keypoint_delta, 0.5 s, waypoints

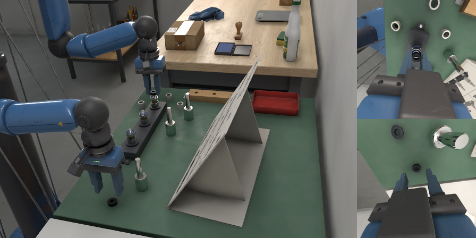R -219 614 653, -1 100 0, 97 0 -25, 47. L -127 570 1086, 0 100 0, 98 0 -21, 23. Base. Camera 669, -4 54 84, 100 7 0

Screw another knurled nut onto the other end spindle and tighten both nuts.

R500500500 L499509500478499505524500495 B500500500
